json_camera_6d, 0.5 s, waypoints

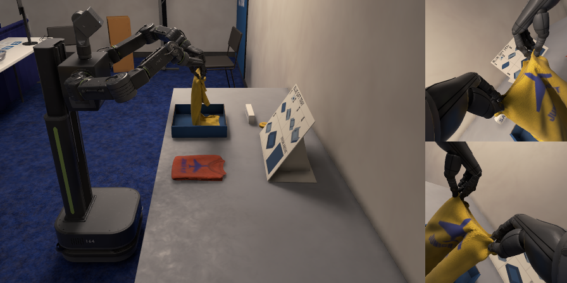R -58 -302 1711, 29 78 56, 85 -48 23, 1, tips 14 34 104, 19 48 106, 4 46 106, -11 38 102, -23 41 92. L -61 -369 1837, 28 90 33, -87 10 48, 0, tips 12 -31 104, 19 -43 106, 4 -43 107, -11 -38 102, -23 -40 92. Base. Camera 808, 1 -89 -46
{"right": {"position": [-0.058, -0.302, 1.711], "rotation": [-0.446, -0.409, 0.796, 0.847, -0.479, 0.229], "gripper": 0.001, "thumb": [0.014, 0.034, 0.104], "index": [0.019, 0.048, 0.106], "middle": [0.004, 0.046, 0.106], "ring": [-0.011, 0.038, 0.102], "little": [-0.023, 0.041, 0.092]}, "left": {"position": [-0.061, -0.369, 1.837], "rotation": [-0.394, 0.420, -0.817, -0.874, 0.104, 0.475], "gripper": 0.000, "thumb": [0.012, -0.031, 0.104], "index": [0.019, -0.043, 0.106], "middle": [0.004, -0.043, 0.107], "ring": [-0.011, -0.038, 0.102], "little": [-0.023, -0.040, 0.092]}, "base": [0.000, 0.000, 0.000]}

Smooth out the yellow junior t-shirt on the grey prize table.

{"right": {"position": [-0.088, -0.279, 1.722], "rotation": [-0.447, -0.414, 0.793, 0.861, -0.439, 0.256], "gripper": 0.000, "thumb": [0.018, 0.070, 0.082], "index": [0.016, 0.024, 0.094], "middle": [0.004, 0.034, 0.099], "ring": [-0.011, 0.039, 0.102], "little": [-0.023, 0.041, 0.092]}, "left": {"position": [-0.091, -0.345, 1.849], "rotation": [-0.395, 0.423, -0.816, -0.885, 0.065, 0.462], "gripper": 0.000, "thumb": [0.018, -0.068, 0.082], "index": [0.014, -0.018, 0.092], "middle": [0.004, -0.029, 0.099], "ring": [-0.011, -0.038, 0.102], "little": [-0.023, -0.040, 0.092]}, "base": [0.000, 0.000, 0.000]}
